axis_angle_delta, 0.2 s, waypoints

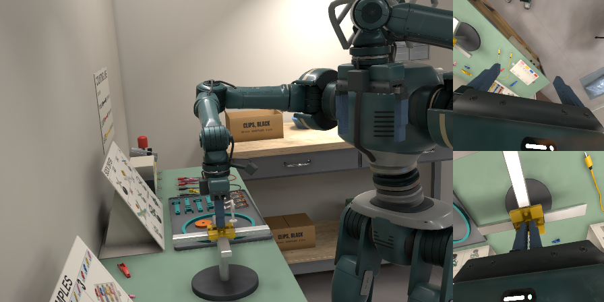R 487 -163 1009, 1 -1 -100, 54 84 0, 6. L 433 238 1272, 0 0 -100, 0 100 0, 110. Base. Camera 1218 805 1476, -60 -76 -23, -77 63 -7

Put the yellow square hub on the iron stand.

right position: 0.0 0.0 0.0; gripper: 2.1
base: 0.0 0.0 0.0
